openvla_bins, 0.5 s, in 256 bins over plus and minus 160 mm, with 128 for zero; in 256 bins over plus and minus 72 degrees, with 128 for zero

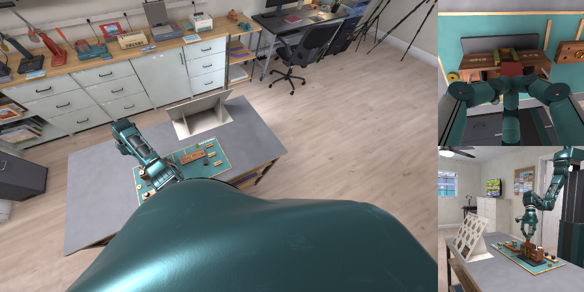R -383 51 757, 19 49 85, 98 -2 -21, 1, tips 0 -8 151, 7 4 152, -10 6 153. Base. Camera 858, 0 -50 -87

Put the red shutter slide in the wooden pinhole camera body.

129 135 131 126 130 128 0 128 128 128 128 128 128 128 128 128 128 128 128
